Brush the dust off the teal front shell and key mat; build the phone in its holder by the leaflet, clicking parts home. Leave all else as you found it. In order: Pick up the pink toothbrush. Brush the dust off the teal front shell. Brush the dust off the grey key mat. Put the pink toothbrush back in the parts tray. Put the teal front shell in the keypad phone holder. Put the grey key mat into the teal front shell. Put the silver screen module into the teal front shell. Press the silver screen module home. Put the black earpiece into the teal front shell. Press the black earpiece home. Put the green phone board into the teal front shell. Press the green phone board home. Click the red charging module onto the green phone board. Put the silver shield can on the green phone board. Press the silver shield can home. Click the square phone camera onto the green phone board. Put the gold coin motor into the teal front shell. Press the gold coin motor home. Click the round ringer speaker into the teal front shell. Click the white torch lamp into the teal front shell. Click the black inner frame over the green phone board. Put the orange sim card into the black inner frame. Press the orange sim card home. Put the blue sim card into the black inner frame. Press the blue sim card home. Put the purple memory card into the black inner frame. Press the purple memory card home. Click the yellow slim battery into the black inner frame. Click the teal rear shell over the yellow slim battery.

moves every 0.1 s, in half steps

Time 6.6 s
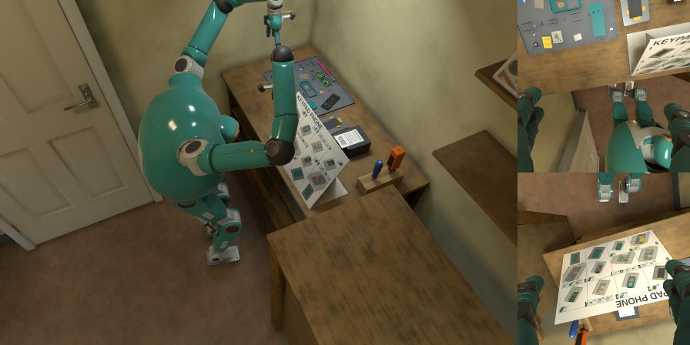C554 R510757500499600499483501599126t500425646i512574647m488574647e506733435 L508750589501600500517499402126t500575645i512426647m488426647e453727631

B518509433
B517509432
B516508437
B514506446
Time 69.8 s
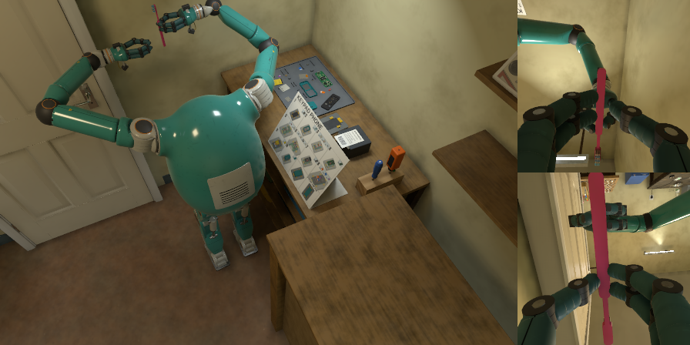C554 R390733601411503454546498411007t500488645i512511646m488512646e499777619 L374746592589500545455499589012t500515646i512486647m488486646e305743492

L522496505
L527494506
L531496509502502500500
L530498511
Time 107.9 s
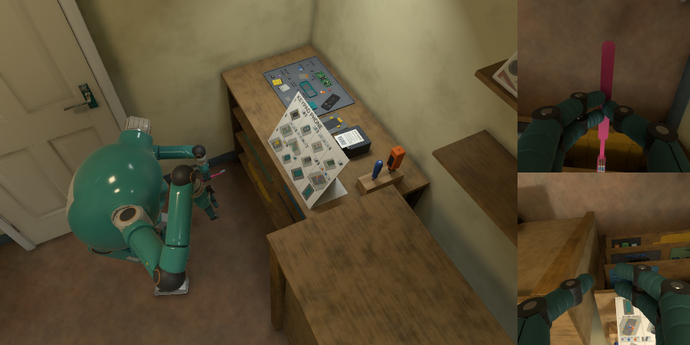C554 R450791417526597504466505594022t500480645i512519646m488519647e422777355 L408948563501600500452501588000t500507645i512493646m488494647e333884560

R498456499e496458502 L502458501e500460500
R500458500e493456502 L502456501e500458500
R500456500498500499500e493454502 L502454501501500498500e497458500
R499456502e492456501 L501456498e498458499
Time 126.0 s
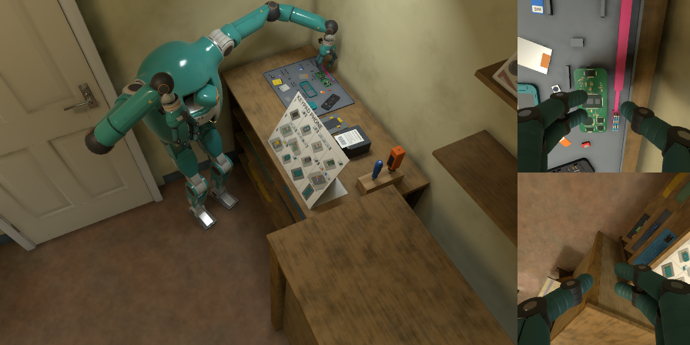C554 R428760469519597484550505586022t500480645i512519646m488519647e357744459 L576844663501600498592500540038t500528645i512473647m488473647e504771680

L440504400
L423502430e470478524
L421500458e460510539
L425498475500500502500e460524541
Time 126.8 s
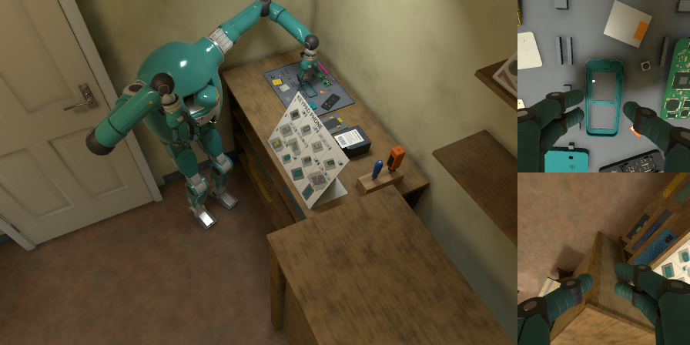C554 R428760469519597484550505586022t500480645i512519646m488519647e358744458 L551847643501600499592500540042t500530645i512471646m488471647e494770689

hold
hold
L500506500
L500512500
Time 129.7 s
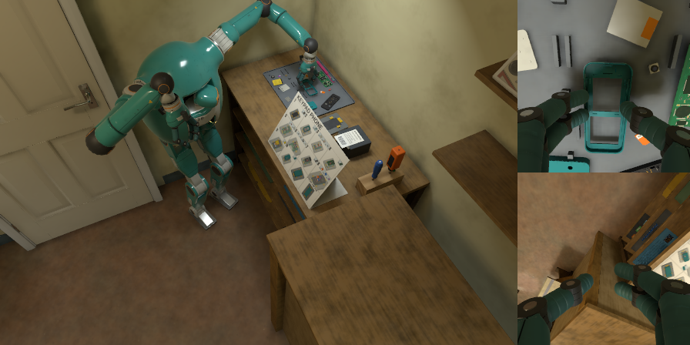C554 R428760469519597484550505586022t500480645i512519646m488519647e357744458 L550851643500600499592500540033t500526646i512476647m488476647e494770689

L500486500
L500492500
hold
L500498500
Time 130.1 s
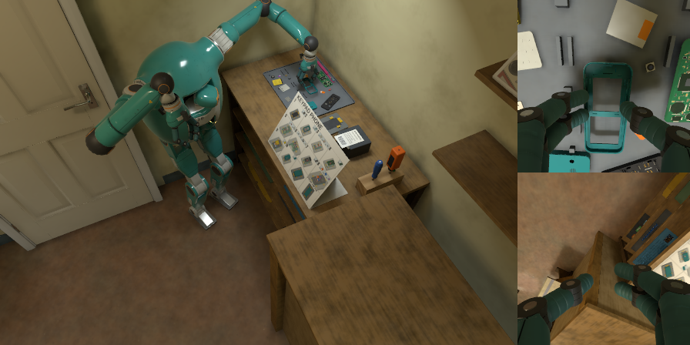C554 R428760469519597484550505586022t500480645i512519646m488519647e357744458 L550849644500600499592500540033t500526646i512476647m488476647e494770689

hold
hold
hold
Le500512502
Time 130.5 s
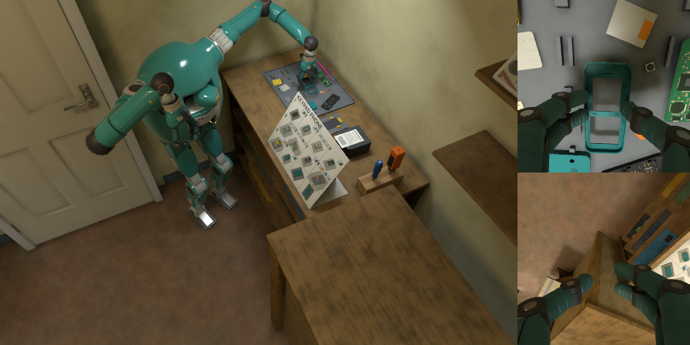C554 R428760469519597484550505586022t500480645i512519646m488519647e357744458 L550849644500600499592500540033t500526646i512476647m488476647e494770689

Le495526505
Le495532505
L503496490
L512476471500506500500e514498490
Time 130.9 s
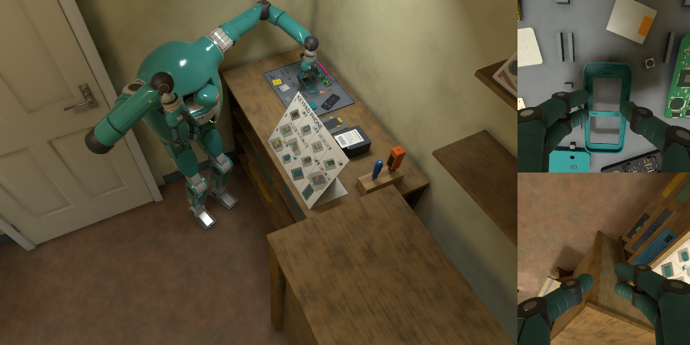C554 R428760469519597483550505586022t500480645i512519646m488519647e357744459 L551848642500600499592500539033t500526646i512476647m488476647e494775690

L514476456502520500500e532484472
L523482441500536500500
L526490433500546500500
L528486433498548500500
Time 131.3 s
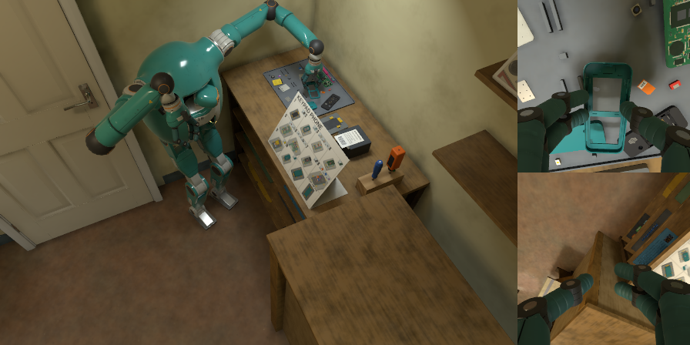C554 R428760469519597483550505586022t500480645i512519646m488519647e357744458 L556844629500600500599500512033t500526646i512476647m488476647e502770682

L523494439500544500500
L523496441498542500500
L524498433498546500500
L530496417500558500500
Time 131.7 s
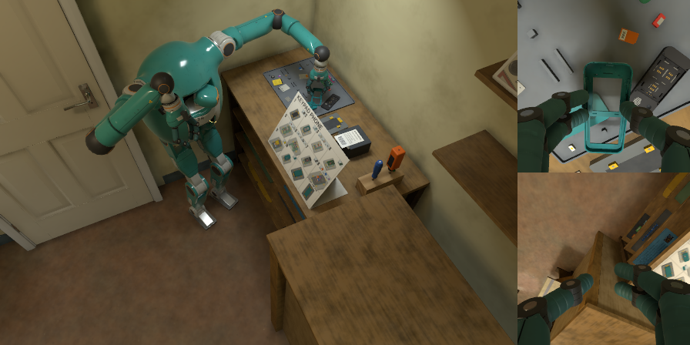C554 R428760469519597483550505586022t500480645i512519646m488519647e357744458 L561843615500600499597500477033t500526646i512476647m488476647e510777673

L536494402500568500500
L539494395498572498500
L537494394498572498500
L537494396500572498500
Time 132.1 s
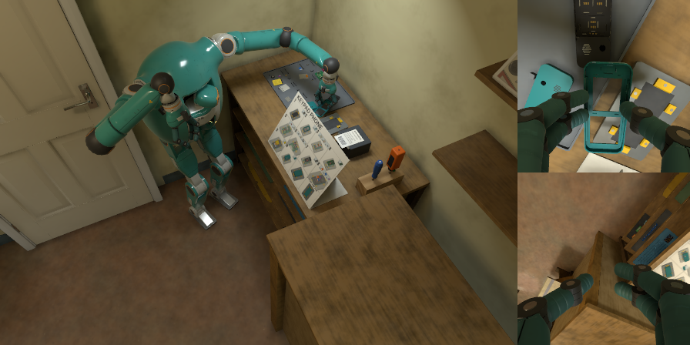C554 R428760469519597483550505586022t500480645i512519646m488519647e357744458 L569842593500600499572500430033t500526646i512476647m488476647e520788654

L536496402500568500500
L531502413500554500500
L524510431500536498500
L516516458500516498500
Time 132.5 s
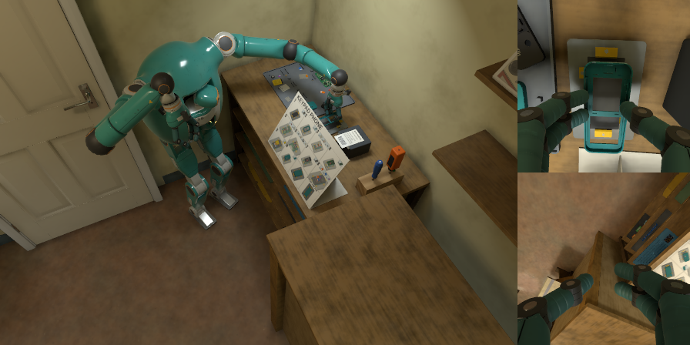C554 R428760469519597484550505586022t500480645i512519646m488519647e357744458 L575843575499600500543500410033t500526646i512476647m488476647e526791633

L509518479
L503512494498500498500
L500504498
hold
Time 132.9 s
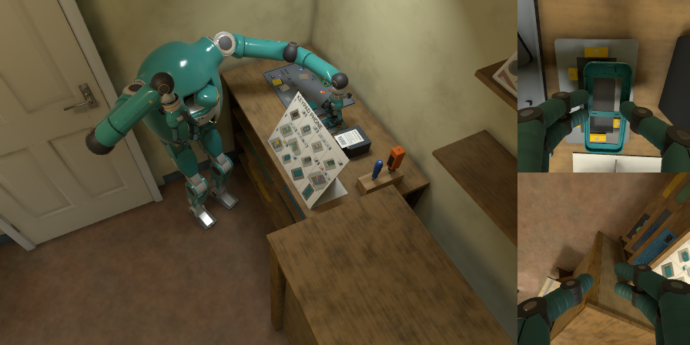C554 R428760469519597484550505586022t500480645i512519646m488519647e357744458 L576845574500600500543499410033t500526646i512476647m488476647e526792630

hold
L497506504
L497512508500498502500
L496520512500496502500
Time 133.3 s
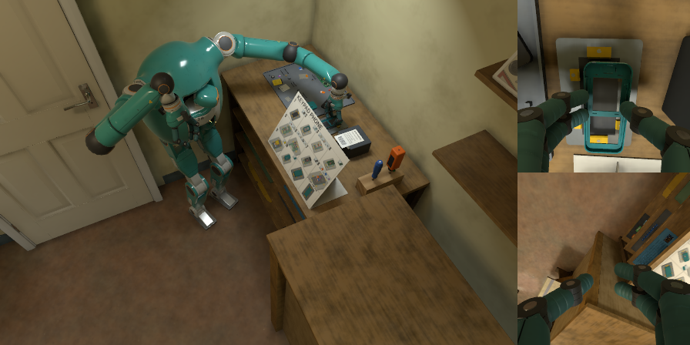C554 R428760469519597484550505586022t500480645i512519646m488519647e357744458 L575847575499600499543500410033t500526646i512476647m488476647e526793631

L494522511500496500500
L495518509500496500500
L497512508
hold
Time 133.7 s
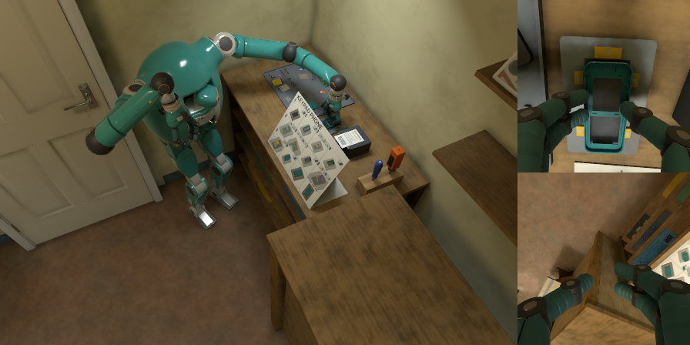C554 R428760469519597484550505586022t500480645i512519646m488519647e357744458 L574850577499600499545500411033t500526646i512476647m488476647e525795633

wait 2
L500502502
L500504502
L500504502
L500506500
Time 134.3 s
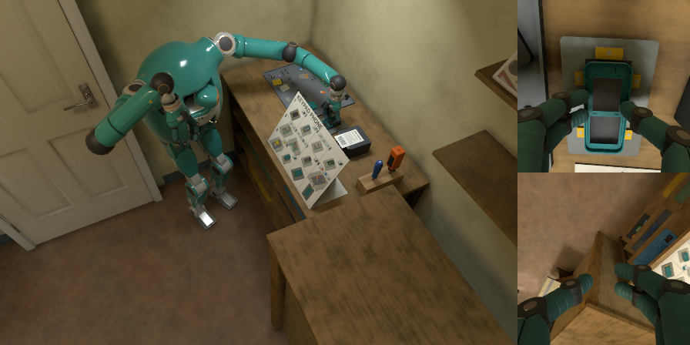C554 R428760469519597484550505586022t500480645i512519646m488519647e357744458 L574851577499600499545500411033t500526646i512476647m488476647e525795633

hold
L500504500
L500504500
L500506500
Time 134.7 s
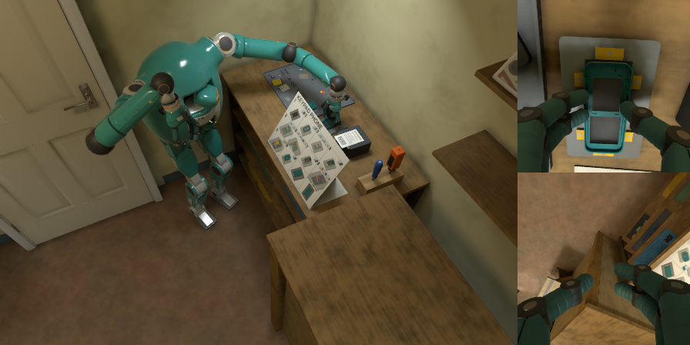C554 R428760469519597484550505586022t500480645i512519646m488519647e357744458 L574852577499600499545500411033t500526646i512476647m488476647e525795633

L500506500
L500508500
L500508500
L500506500
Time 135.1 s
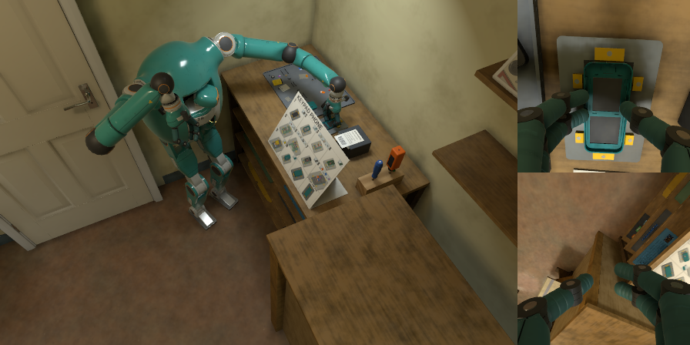C554 R428760469519597484550505586022t500480645i512519646m488519647e357744458 L574853577499600499545500411033t500526646i512476647m488476647e525796633

L498508500
L500510500
L500512500
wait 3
L498508500
L498504500
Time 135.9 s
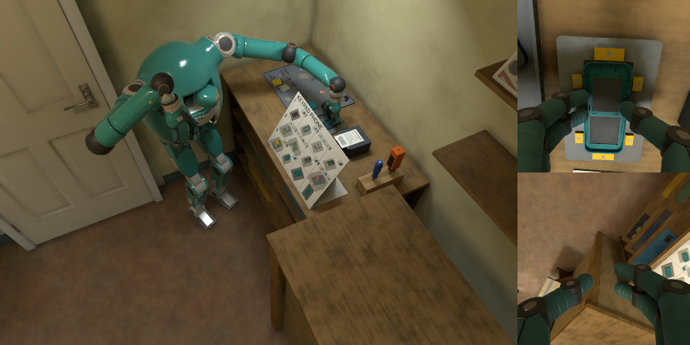C554 R428760469519597484550505586022t500480645i512519646m488519647e357744458 L574853577500600499546500411033t500526646i512476647m488476647e525796633

L500502500
L500500500
Lt500496499i500503499m500503499
Lt500500499i500499499m500499499
Lt500502500i500497500m500497500
hold
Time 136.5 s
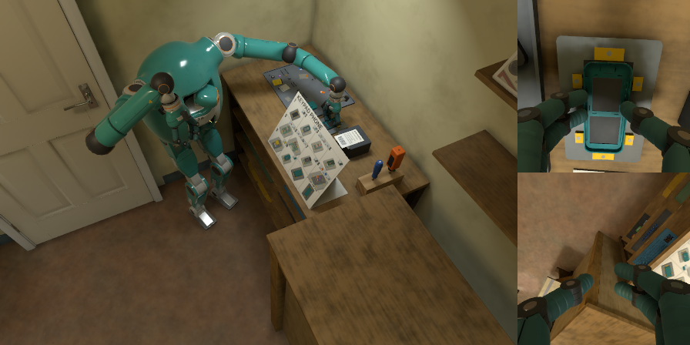C554 R428760469519597484550505586022t500480645i512519646m488519647e357744458 L575853577499600499545500411035t500527645i512475646m488475646e525796633

Lt500502500
Lt500502500
L500492500
L498484500
L493476495
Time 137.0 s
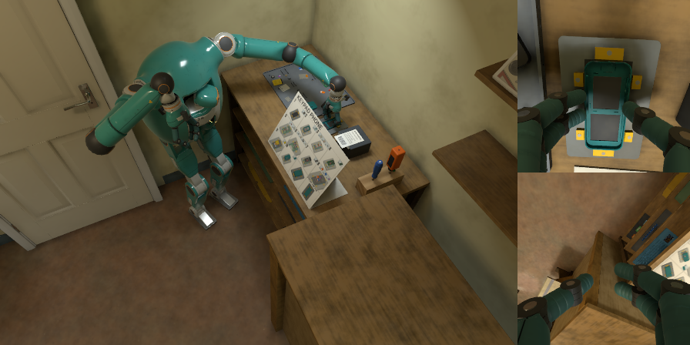C554 R428760469519597484550505586022t500480645i512519646m488519647e357744458 L574851577499600499545500411038t500529645i512473647m488473647e525795633

L487476490
L489482490
L491490491
L495496495
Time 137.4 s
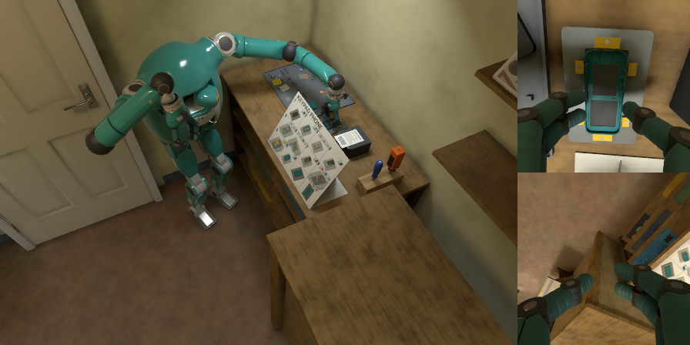C554 R428760469519597484550505586022t500480645i512519646m488519647e357744458 L572847575499600499546500411038t500529645i512473647m488473647e525794634

hold
L500500500
hold
L498498502500502500500i500501500m500501500
L487486518500506500500t500499500
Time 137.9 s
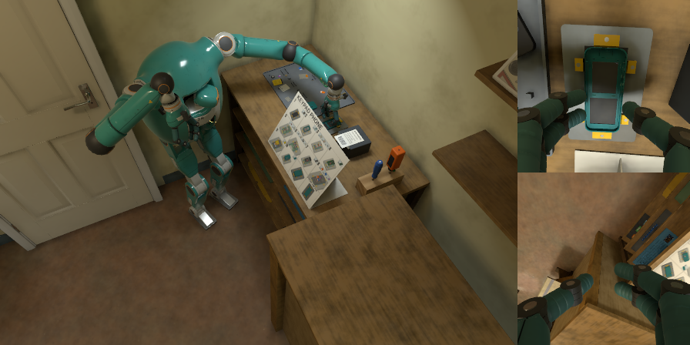C554 R428760469519597484550505586022t500480645i512519646m488519647e357744458 L571847575499600499545500411038t500529645i512473647m488473647e525793634

L472476538500512500500
L452480568498534500500
L435490590498556502500t500499500
L429498601500566502500e457456619
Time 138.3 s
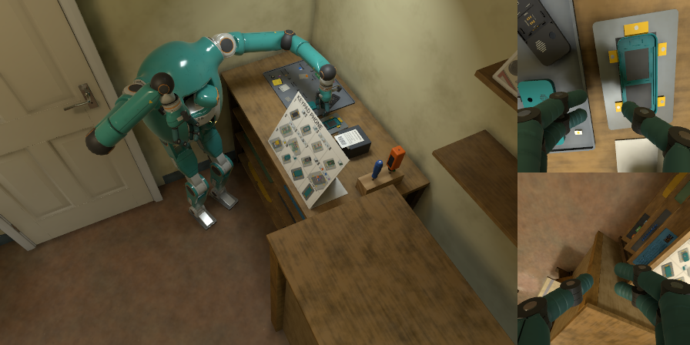C554 R428760469519597484550505586022t500480645i512519646m488519647e357744458 L562843589500600499522499402036t500528645i512474647m488474647e521788652

L429500601500568502500m500499500e450440612
L434500592498562502500e448422596
L442500581500554502500e451402572
L449500574500550500500e454362538
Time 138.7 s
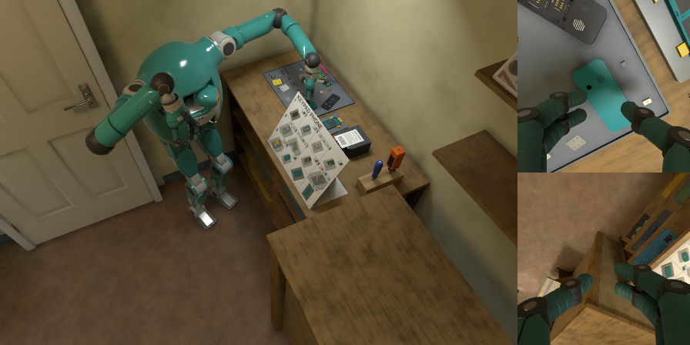C554 R428760469519597484550505586022t500480645i512519646m488519647e357744458 L548843608501600499475499403036t500527645i512474647m488474647e510771673

L452500570500546500500
L452500564500544502500e460334466
L452498564500546502500e462364454
L446498581498554500500e453390463
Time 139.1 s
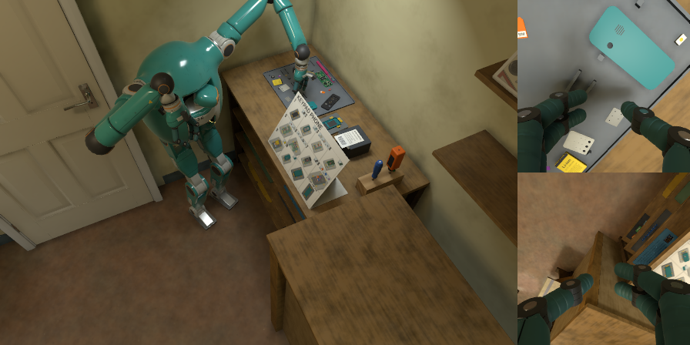C554 R428760469519597484550505586022t500480645i512519646m488519647e357744458 L537844623500600499443500418036t500527645i512474647m488473647e502737668

L436500594498560500500e446418482
L439506586500550500500e453452501
L450514570500536500500
L467520546500518500500
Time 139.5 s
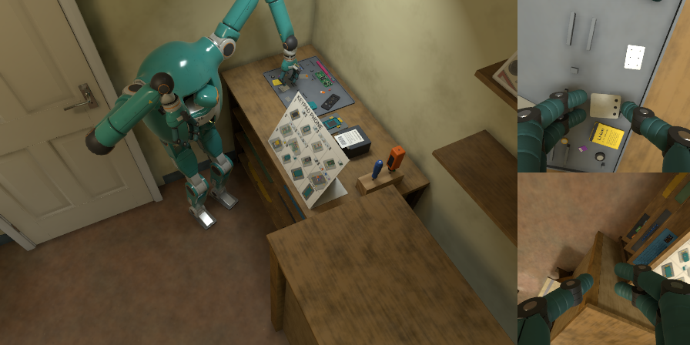C554 R428760469519597484550505586022t500480645i512519646m488519647e357744458 L524846641501600499417500444036t500527645i512474647m488473647e492724666

L482522526
L492514511
hold
hold
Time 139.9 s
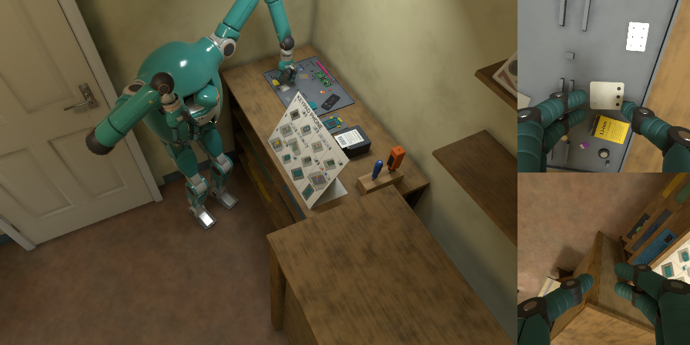C554 R428760469519597484550505586022t500480645i512519646m488519647e357744458 L522848644501600498416500445036t500527645i512474647m488473647e492725666

L500508500
L498516500
L498522500502500500500
L498526500
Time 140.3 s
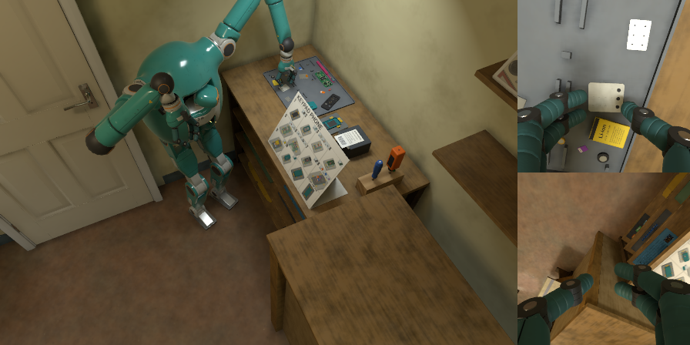C554 R428760469519597484550505586022t500480645i512519646m488519647e357744458 L521851644500600499416500445036t500527645i512474647m488473647e495727666

L498528500
L498526500
L500520500
L500514500
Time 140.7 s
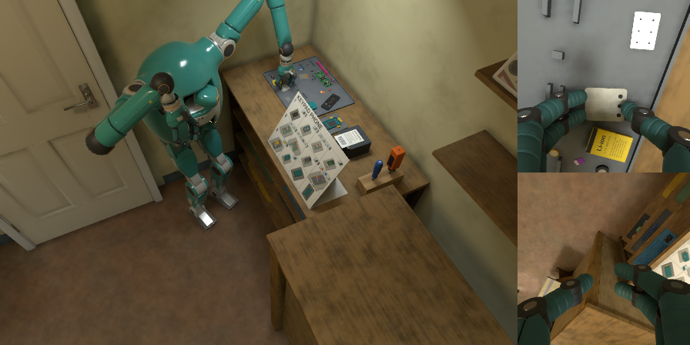C554 R428760469519597484550505586022t500480645i512519646m488519647e357744458 L521857644501600499416500445036t500527645i512474647m488473647e498731667

L500508500
Li500499500
hold
Lm500501500
hold
L500504500
hold
L500502500
Lt500497500i500503500m500504500
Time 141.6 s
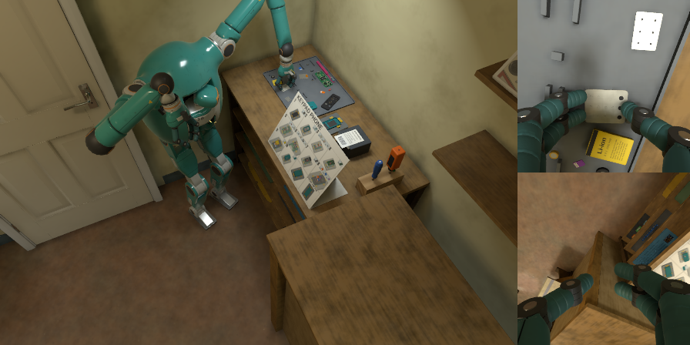C554 R428760469519597484550505586022t500480645i512519646m488519647e357744458 L521857644501600500416500445036t500527645i512474646m488473647e498732667

Lt500496500i500504500m500505500
hold
Lt500496500i500505500m500505500
Lt500496500m500505500
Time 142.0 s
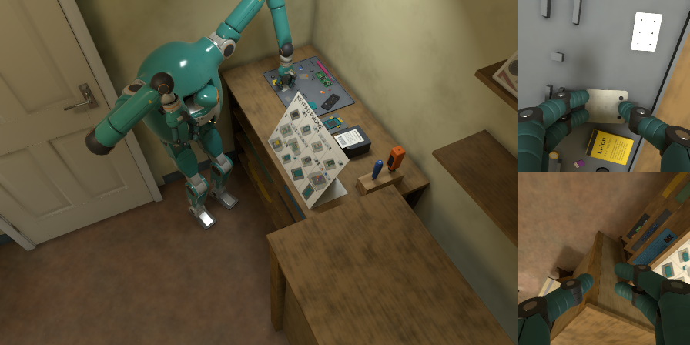C554 R428760469519597484550505586022t500480645i512519646m488519647e357744458 L522857644501600500416501445030t500524645i512477646m488477647e498732667

Lt500496500i500505500m500505500
Lt500500499i500505500m500505500
Li500501500m500502500
Lt500495499i500503499m500503499
Lt500493499i500503499m500504499
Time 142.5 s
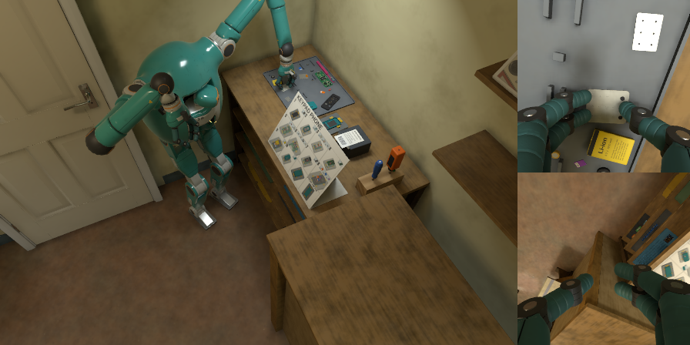C554 R428760469519597484550505586022t500480645i512519646m488519647e357744458 L522857644501600500416501445029t500525645i512479647m488479647e498732667

hold
hold
Lm500504499
L498500500
L498494500
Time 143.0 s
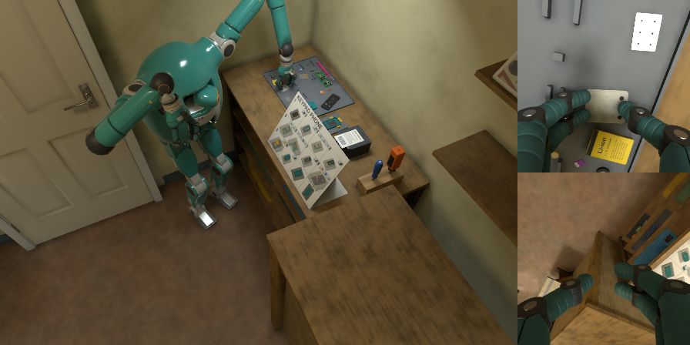C554 R428760469519597484550505586022t500480645i512519646m488519647e357744458 L522857644501600500416501445028t500524646i512478647m488478647e498731667

L498486502
L500482500
L500480498
L500480500
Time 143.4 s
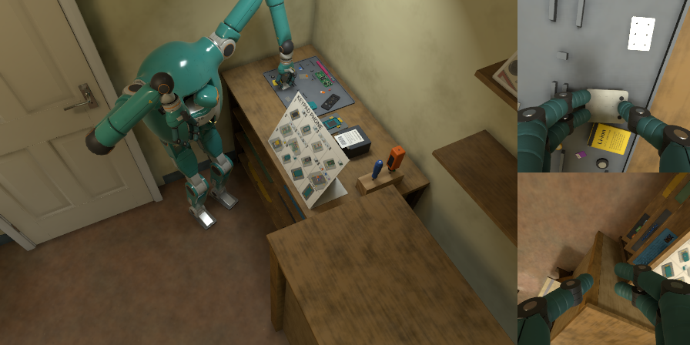C554 R428760469519597484550505586022t500480645i512519646m488519647e357744458 L521853644501600500416500445028t500524646i512478647m488478647e496728666

L500484502
L500490500
hold
hold
hold
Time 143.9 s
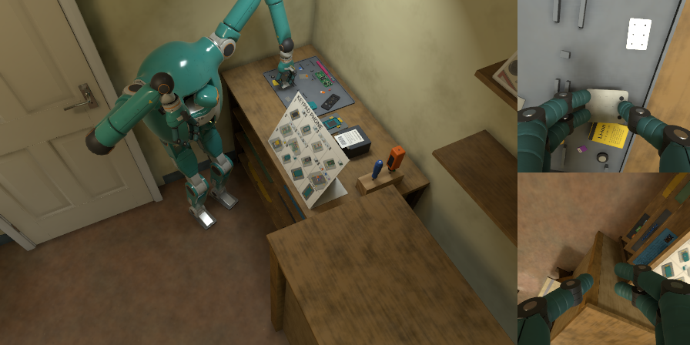C554 R428760469519597484550505586022t500480645i512519646m488519647e357744458 L521851644501600500416500445028t500524646i512478647m488478647e494726666

L502490498
L503480494
L508476485
L514478476
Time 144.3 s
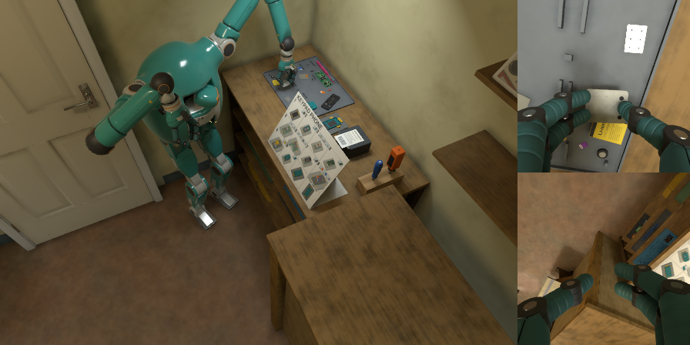C554 R428760469519597484550505586022t500480645i512519646m488519647e357744458 L522848643501600500416500445028t500524646i512478647m488478647e493724666

L520482471
L523488467
L521494465
L519496464
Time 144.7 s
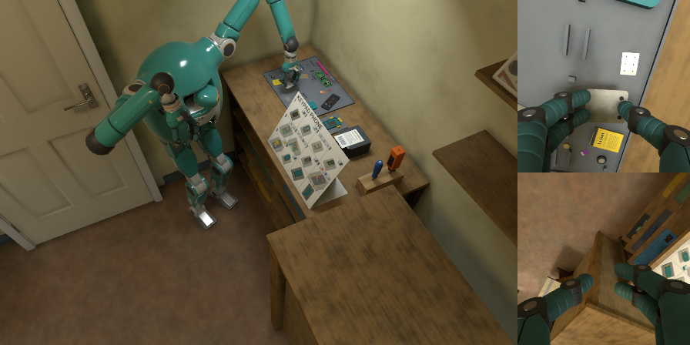C554 R428760469519597484550505586022t500480645i512519646m488519647e357744458 L527845635500600500416500445028t500524646i512478647m488478647e494726666

L521498465
L523500463
L523500463
L521500465
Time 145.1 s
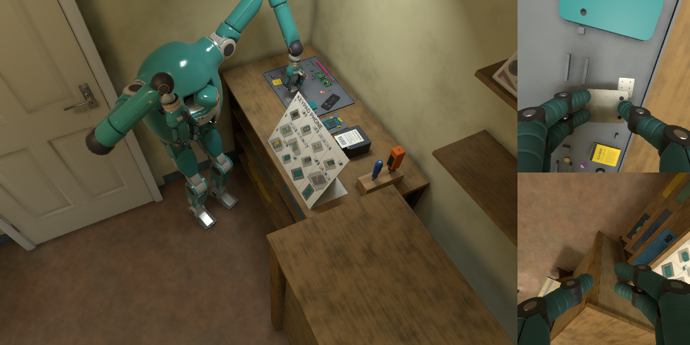C554 R428760469519597484550505586022t500480645i512519646m488519647e357744458 L531844627500600500416500445028t500524646i512478647m488478647e498732668

L521502465
L521502465
L522502463
L522502463
